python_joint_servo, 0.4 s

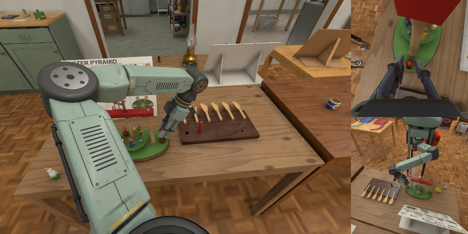R joints -36 112 104 105 78 101 14, 678 -3 91, -11 49 -87, 98 22 0, 28. Torso joints 618. Base. Camera 238 -8 591, 72 -7 -69, -10 -99 0
arm.servo_j([-0.632, 1.958, 1.809, 1.832, 1.367, 1.764, 0.240])
arm.gripper.move(0.028)
torso.move(0.618)
base.move(0.000, 0.000, 0.000)

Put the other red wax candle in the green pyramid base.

arm.servo_j([-0.553, 1.985, 1.778, 1.683, 1.230, 1.850, 0.119])
